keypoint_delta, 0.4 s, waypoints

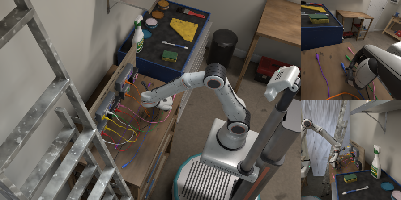R 141 1708 1302, -19 92 33, 93 6 36, 0, tips 25 49 155, 27 74 156, 9 64 89, -15 61 79, -31 59 72. Base. Camera 1737, 4 79 61, 100 -5 0

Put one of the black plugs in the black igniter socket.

R524461435499503489492499500t502510495i502489493m500500500r500500499l501500500 B500500500
